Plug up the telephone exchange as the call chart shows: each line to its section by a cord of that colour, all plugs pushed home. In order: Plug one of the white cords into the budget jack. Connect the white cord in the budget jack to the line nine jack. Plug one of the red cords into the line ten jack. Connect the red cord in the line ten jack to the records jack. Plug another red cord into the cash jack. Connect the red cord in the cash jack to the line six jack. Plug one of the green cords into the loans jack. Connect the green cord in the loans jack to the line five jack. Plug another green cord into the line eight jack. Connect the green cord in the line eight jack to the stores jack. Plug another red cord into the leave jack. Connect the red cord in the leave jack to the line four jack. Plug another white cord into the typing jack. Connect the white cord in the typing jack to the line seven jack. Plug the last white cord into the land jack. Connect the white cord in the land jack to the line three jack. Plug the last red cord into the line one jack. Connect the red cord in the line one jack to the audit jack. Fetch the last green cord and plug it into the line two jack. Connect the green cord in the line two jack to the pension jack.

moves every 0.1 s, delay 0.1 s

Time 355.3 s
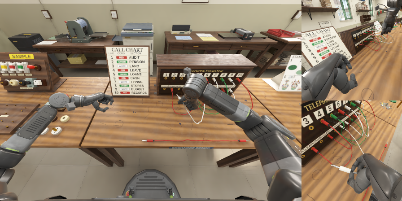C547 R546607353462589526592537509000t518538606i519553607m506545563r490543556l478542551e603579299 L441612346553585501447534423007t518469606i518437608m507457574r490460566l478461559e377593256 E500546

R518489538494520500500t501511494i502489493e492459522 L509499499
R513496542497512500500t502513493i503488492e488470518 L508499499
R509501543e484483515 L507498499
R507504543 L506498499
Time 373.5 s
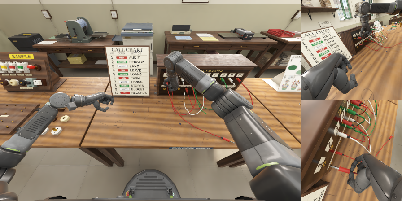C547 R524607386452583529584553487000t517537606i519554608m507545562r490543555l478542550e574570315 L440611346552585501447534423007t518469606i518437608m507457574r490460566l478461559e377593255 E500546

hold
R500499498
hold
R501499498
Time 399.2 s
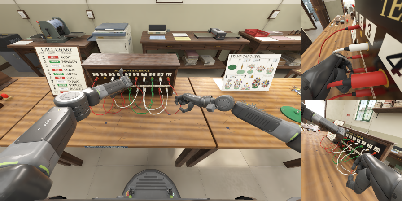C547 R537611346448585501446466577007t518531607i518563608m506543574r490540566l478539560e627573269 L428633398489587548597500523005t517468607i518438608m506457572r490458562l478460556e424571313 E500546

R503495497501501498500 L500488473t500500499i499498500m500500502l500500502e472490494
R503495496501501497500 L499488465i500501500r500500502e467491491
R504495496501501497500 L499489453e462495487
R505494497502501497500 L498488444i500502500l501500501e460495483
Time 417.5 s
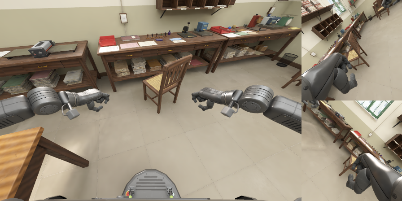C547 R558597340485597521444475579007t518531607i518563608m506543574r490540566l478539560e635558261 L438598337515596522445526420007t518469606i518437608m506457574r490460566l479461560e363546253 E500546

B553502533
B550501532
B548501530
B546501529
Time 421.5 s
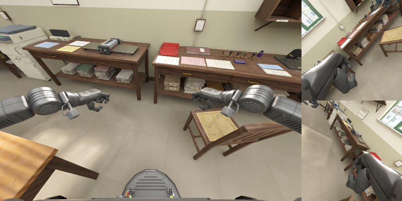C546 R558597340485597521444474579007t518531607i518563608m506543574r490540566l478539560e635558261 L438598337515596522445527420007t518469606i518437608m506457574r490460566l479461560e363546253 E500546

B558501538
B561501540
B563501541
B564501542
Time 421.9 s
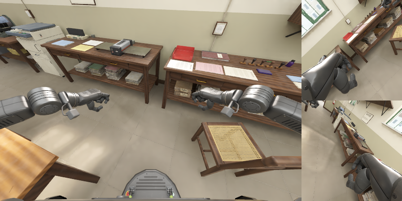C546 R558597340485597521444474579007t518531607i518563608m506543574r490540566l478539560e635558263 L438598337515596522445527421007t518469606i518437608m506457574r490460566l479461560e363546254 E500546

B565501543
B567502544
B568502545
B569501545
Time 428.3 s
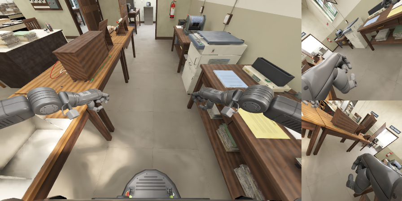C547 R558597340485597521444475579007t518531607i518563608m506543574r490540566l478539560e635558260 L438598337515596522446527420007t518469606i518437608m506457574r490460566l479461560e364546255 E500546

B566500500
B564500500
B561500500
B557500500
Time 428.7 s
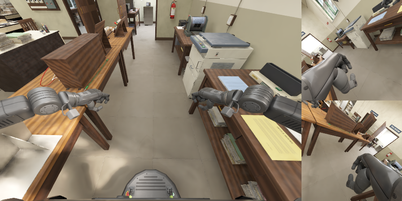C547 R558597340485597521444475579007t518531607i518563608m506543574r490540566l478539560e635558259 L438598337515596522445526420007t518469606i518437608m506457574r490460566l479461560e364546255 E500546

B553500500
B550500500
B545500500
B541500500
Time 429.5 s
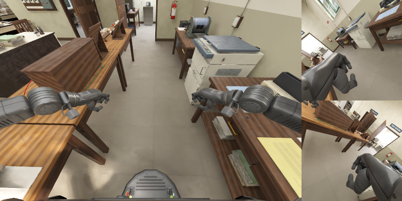C547 R558597339485597520444475579007t518531607i518563608m506543574r490540566l478539560e635558256 L438598336515597522445526420007t518469606i518437608m506457574r490460566l479461560e364546251 E500546

B510500500
hold
hold
hold
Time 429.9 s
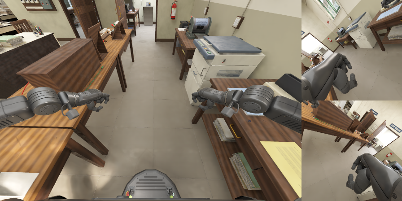C547 R558597339485597521444475579007t518531607i518563608m506543574r490540566l478539560e635558255 L438598337515596522445526420007t518469606i518437608m506457574r490460566l479461560e364546251 E500546

hold
hold
hold
hold
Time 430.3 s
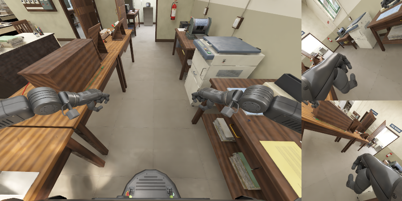C547 R558597340485597521444475579007t518531607i518563608m506543574r490540566l478539560e635558256 L438598337515596522446527420007t518469606i518437608m506457574r490460566l479461560e364546252 E500546

B502498504
B506495510
B510492518
B514489525
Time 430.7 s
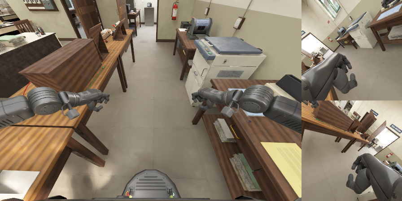C546 R558597340486597521444474579007t518531607i518563608m506543574r490540566l478539560e636558259 L438598337515596522446527421007t518469606i518437608m506457574r490460566l479461560e365546252 E500546

B518487531
B522484537
B526481543
B529479550
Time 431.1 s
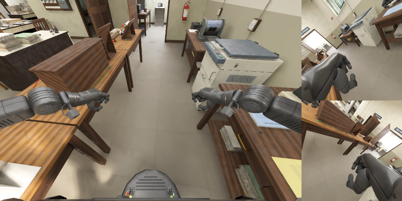C547 R558597340485597521444475579007t518531607i518563608m506543574r490540566l478539560e636558261 L438598337515596522446527420007t518469606i518437608m506457574r490460566l479461560e365546251 E500546

B532477555
B535475559
B538472565
B540472569
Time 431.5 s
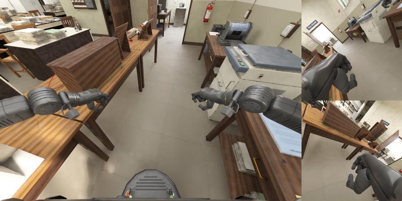C546 R558597340485597521444475579007t518531607i518563608m506543574r490540566l478539560e636558262 L438598337515596522446527421007t518469606i518437608m506457574r490460566l479461560e365546251 E500546

B543470573
B546469576
B548467580
B548467581
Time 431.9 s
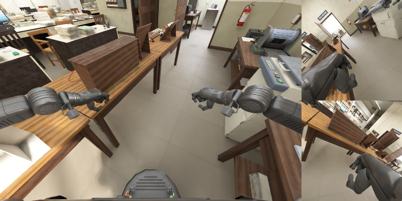C546 R558597340485597521444474579007t518531607i518563608m506543574r490540566l478539560e636558264 L438598337515596522446527421007t518469606i518437608m506457574r490460566l479461560e365546251 E500546

B549466582
B550466583
B550466585
B551466585
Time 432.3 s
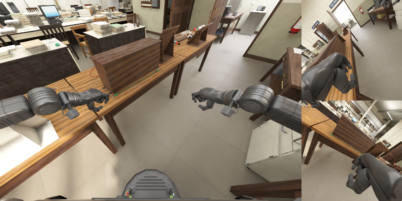C546 R558597340485597521444474579007t518531607i518563608m506543574r490540566l478539560e636558264 L438598337515596522445527420007t518469606i518437608m506457574r490460566l479461560e365546250 E500546

B550466584
B549467581
B548467581
B546468577
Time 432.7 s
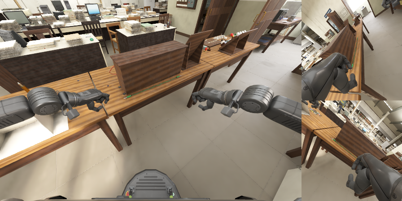C547 R558597340485597521444475579007t518531607i518563608m506543574r490540566l478539560e636558263 L438598337515596522445526420007t518469606i518437608m506457574r490460566l479461560e364546250 E500546

B545469576
B543471572
B539473566
B537474563
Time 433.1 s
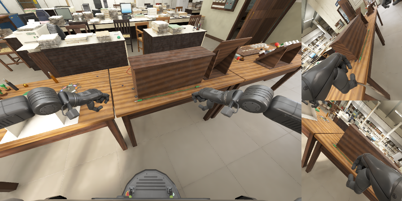C547 R558597340485597521444475579007t518531607i518563608m506543574r490540566l478539560e635558261 L438598337515596522445526420007t518469606i518437608m506457574r490460566l479461560e364546250 E500546

B534475559
B531477554
B527480547
B524482541
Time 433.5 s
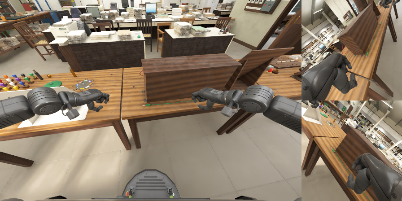C547 R558597340485597521444475579007t518531607i518563608m506543574r490540566l478539560e635558260 L438598337515596522445526420007t518469606i518437608m506457574r490460566l479461560e364546250 E500546

B520485535
B517488529
B513491522
B509493515
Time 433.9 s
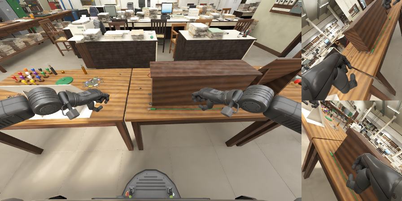C547 R558597340485597521444475579007t518531607i518563608m506543574r490540566l478539560e635558257 L438598337515596522445526420007t518469606i518437608m506457574r490460566l479461560e363546251 E500546

B504496508
hold
hold
hold
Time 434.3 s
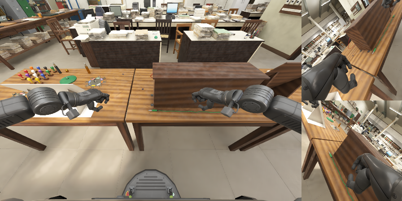C547 R558597340485597521444475579007t518531607i518563608m506543574r490540566l478539560e635558256 L438598337515596522445526420007t518469606i518437608m506457574r490460566l479461560e363546251 E500546

hold
hold
R492507504498503502500t500497500i500502500
R482515507495507504500i500503500
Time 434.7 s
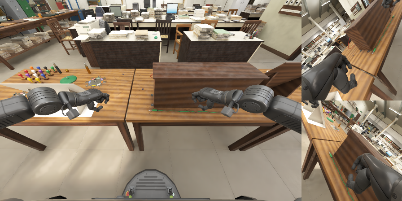C547 R558597340485597521444475579007t518531607i518563608m506543574r490540566l478539560e635559257 L438598337515596522445526420007t518469606i518437608m506457574r490460566l479461560e364546252 E500546

R469526512492511506500t499492501i499507500
R461533516490514508500t499497500i499502500
R455538518488516509500t499494500i499506500
R452541519487518510500t500498499i500502500
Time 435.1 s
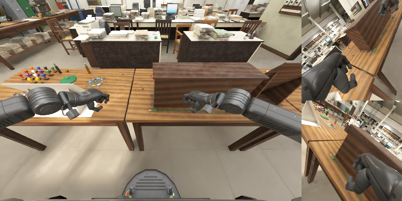C547 R544609344479597511460481590015t517525607i517568608m506543574r490540566l478539560e627572273 L438598337515596522445526420007t518469606i518437608m506457574r490460566l479461560e364546252 E500546

R450543519487519510500t499493500i499507500
R451541518487518510500t500498500i500502500
R455538516488517509500t499493501i499507500e457535528
R462533514490515508500t500498500i500502500
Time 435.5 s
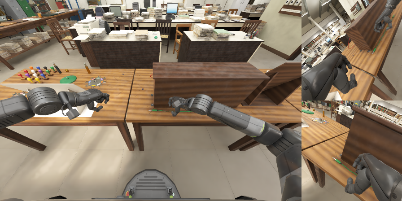C547 R524626351466594499486496599023t516520607i517574608m506543574r490540566l478539560e609589287 L438598337515596522446526420007t518469606i518437608m506457574r490460566l479461560e364546251 E500546

R472525510493511505500t499493504i499507504
R482516506496507504500t499490511i499510513
R492507503498504502500t499488514i499508513
Ri500506509
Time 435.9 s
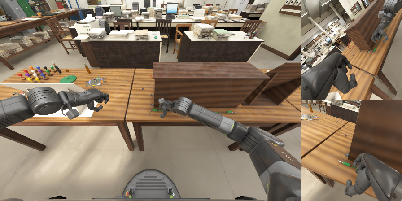C547 R513636355459591495501505600039t515510615i515585618m506543574r490540566l478539560e600596291 L438598337515596522445526420007t518469606i518437608m506457574r490460566l479461560e364546251 E500546

R501499500
hold
hold
hold
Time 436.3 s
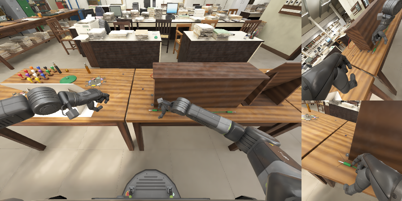C547 R512636355459591496501505600046t515505622i515589623m506543574r490540566l478539560e599596291 L438598337515596522446526420007t518469606i518437608m506457574r490460566l479461560e364546251 E500546

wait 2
R501499499
R502499499
R502499499
hold
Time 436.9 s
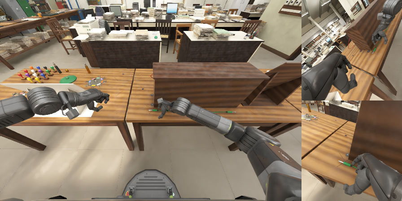C547 R513636355459591496501505600046t515505622i515589623m506543574r490540566l478539560e600595291 L438598337515596522446526420007t518469606i518437608m506457574r490460566l479461560e364546251 E500546

hold
R500507508
R498515516
R497518517
R499516513
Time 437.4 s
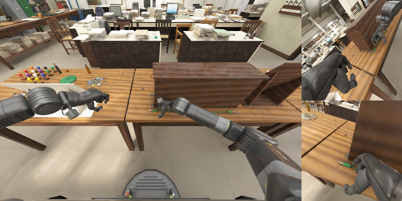C547 R512640359459591495501506600046t515505622i515589623m506543574r490540566l478539560e596597292 L438598337515596522446526420007t518469606i518437608m506457574r490460566l479461560e364546251 E500546

R500514505
R501512498
R501507491i499502500
R500501485
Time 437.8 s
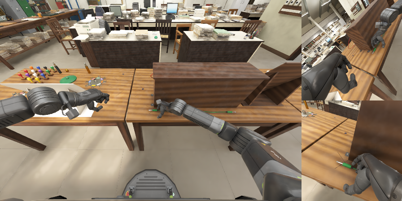C547 R511645361459591496501505600046t515505622i515588623m506543574r490540566l478539560e596599291 L438598337515596522446527420007t518469606i518437608m506457574r490460566l479461560e364546251 E500546

R500499481
R501498480e509500492
R501494483500499500500
R502488490500499501500t500501499i500497496
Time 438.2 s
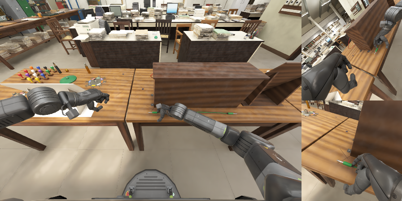C547 R511645353459591496501505600047t515505622i514589624m506543574r490540566l478539560e599600288 L438598337515596522446527420007t518469606i518437608m506457574r490460566l479461560e364546251 E500546

R508485501502500504500t500506492i501491487
R515485511503501506500t501512485i502489485
R519491515503501507500t501512487i501490490
R519496514504501508500t501511492i501490496
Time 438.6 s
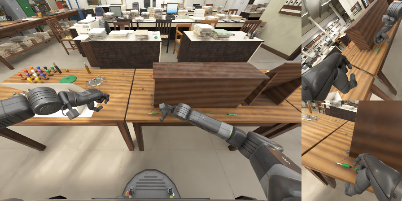C547 R515640355454589498501503600031t516515611i516578610m506543574r490540566l478539560e604597286 L438598337515596522446527420007t518469606i518437608m506457574r490460566l479461560e364546251 E500546

R513499508t501509497i501490499
Rt501511499i501489499
Ri501495500
Ri501496500
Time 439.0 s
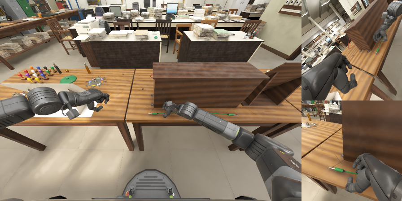C547 R519639358449586501502500600012t517527606i517565608m506543574r490540566l478539560e605597284 L438598337515596522445526420007t518469606i518437608m506457574r490460566l479461560e364546251 E500546

Rt500499500i500499500
Rt500497499i501495498m500500499r500500499l500500499
Rt500498500i500499500m500501500r500501500l501500500
Rt500501500i500499500
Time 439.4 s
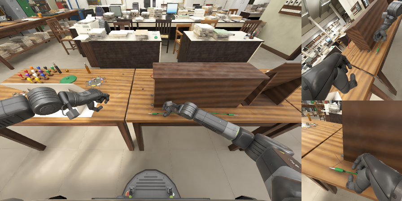C547 R519639358449586501502500600010t517528606i518562607m506543574r490540566l478539559e606597284 L438598337515596522446526420007t518469606i518437608m506457574r490460566l479461560e364546251 E500546

Rt500506498i500496498m500500499r500500499l500501499
R500500499t500501500i499501500m500499500r500499500l500501500
Rt500502500i500499500
R500500500t500500501i499503501m500500501r500500501l500499501
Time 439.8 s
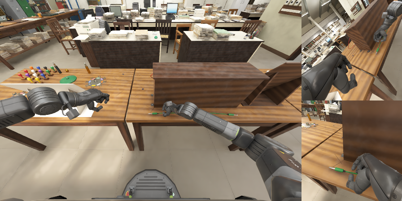C547 R519640358449586501502500600006t517531606i518561607m506543574r490540566l479540559e605597284 L438598337515596522446526420007t518469606i518437608m506457574r490460566l479461560e364546251 E500546

Ri500501501l500499500
hold
hold
R495505503500498500500
R489511506500496500500
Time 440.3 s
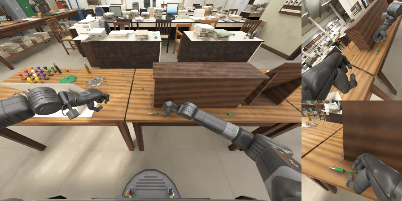C547 R518640358449586501502500600006t517531606i518562608m506543574r490540566l479539559e605597284 L438598337515596522446526420007t518469606i518437608m506457574r490460566l479461560e364546251 E500546

R485516508500495500500
R485516508500495500500
R489515506500496500500
R495513503
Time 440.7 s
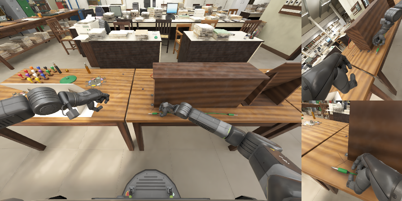C547 R512647361450586497495500600006t517531606i518562608m506543574r490540566l479539559e599599288 L438598337515596522446526420007t518469606i518437608m506457574r490460566l479461560e364546251 E500546

R499512501500499501500
R501511500
R501506499
hold
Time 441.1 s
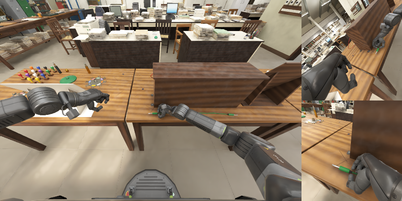C547 R511651362449586496493500600006t517531606i518562608m506543574r490540566l479539559e598601288 L438598337515596522446526420007t518469606i518437608m506457574r490460566l479461560e364546252 E500546

Rt500500501
Rt500502501i500498500
Rt500504500i500495500
Rt500504500
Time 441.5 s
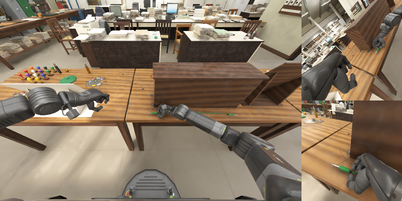C547 R511651362449586496493500600005t518532606i518561608m506543574r490540566l479539559e598601288 L438598337515596522446527420007t518469606i518437608m506457574r490460566l479461560e364546252 E500546

Ri501495500
Rt500502500i501495500
hold
Rt499502500i500496500
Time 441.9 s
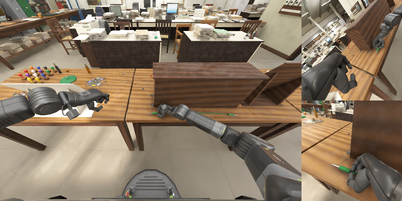C547 R511651362449586496493500600000t518536606i519555608m506543574r490540566l479539559e598601288 L438598337515596522446526420007t518469606i518437608m506457574r490460566l479461560e364546252 E500546

Rt499500500i500499500
Rt500504498i501495498m500500498r500500498l500501498
Rt500507496i501492495m500500497r500500497l501500497
R501501499t500508496i501492495m500500497r500500497l501501497
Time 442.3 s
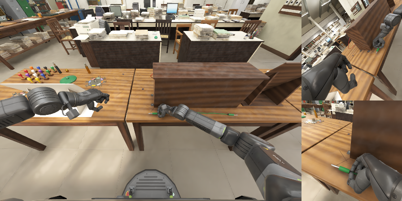C547 R511651362449586497493500600000t518536606i519554608m506543573r490540565l478539558e598601288 L438598337515596522446527420007t518469606i518437608m506457574r490460566l479461560e364546252 E500546

R501498499m500500497r500500497l501501497
R501494499m500500497r500500497
R501487500t500506497i501493497m500500497r500500497l500500498e504493504
R501482500t500504498i501496498m500500497r500500497l500500498
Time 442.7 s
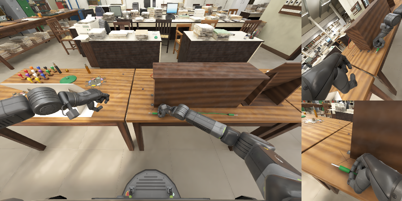C547 R511650361449586496493500600000t518537606i519553607m506543569r490540561l479540555e598600288 L438598337515596522446526420007t518469606i518437608m506457574r490460566l479461560e364546251 E500546

R501477500t500503499m500500497l500500498
R501475499i501496498m500500497r500501498l500501498
R501482499m500501498
Rt500504498r499501499
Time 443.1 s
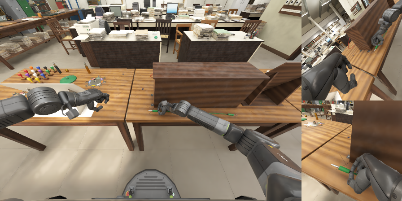C547 R511641362449586497493500600000t518536606i519553608m506544565r491540558l479541552e600596289 L438598337515596522445526420007t518469606i518437608m506457574r490460566l479461560e364546251 E500546

R501499500
Rr499502499
hold
hold
